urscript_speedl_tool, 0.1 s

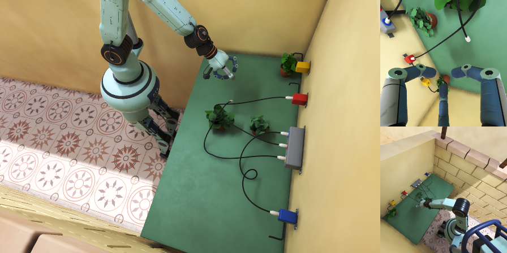R 74 819 695, 56 81 -17, -24 36 90, 33, tips 0 -25 133, 21 12 133, -21 12 132. Base. Camera 1043, -13 87 48, 99 15 0

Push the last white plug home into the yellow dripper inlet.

speedl(in_tool([0.085, 0.106, 0.117, 0.06, 0.58, -0.71]), a=5)
rq_move(196)
set_thumb([0.000, 0.000, 0.000])
set_index([0.000, 0.000, 0.000])
set_middle([0.000, 0.000, 0.000])
set_base([0.000, 0.000, 0.00])
